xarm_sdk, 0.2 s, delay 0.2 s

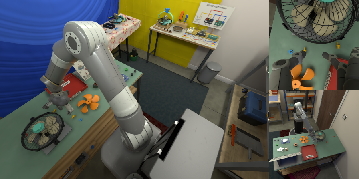R 578 170 85, 3 29 -96, 96 24 11, 54, tips 0 -39 176, 30 122 159, 0 38 178, -30 125 157. Base. Camera -14 100 777, 37 -46 -81, -78 -63 0
arm.set_servo_cartesian([577.6, 170.1, 85.3, 173.7, -15.7, 105.8])
arm.set_gripper_position(301)
arm.move_thumb(0.0, -39.5, 175.8)
arm.move_index(30.3, 122.0, 159.5)
arm.move_middle(0.0, 37.8, 178.1)
arm.move_ring(-30.3, 124.9, 156.8)
base.move(0.0, 0.0, 0.0)

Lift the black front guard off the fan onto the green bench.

arm.set_servo_cartesian([616.3, 197.3, 156.4, 175.5, -9.3, 102.1])
arm.set_gripper_position(315)
arm.move_thumb(0.0, -41.0, 175.7)
arm.move_index(30.3, 125.7, 155.7)
arm.move_middle(0.0, 38.8, 177.5)
arm.move_ring(-30.3, 124.9, 157.1)
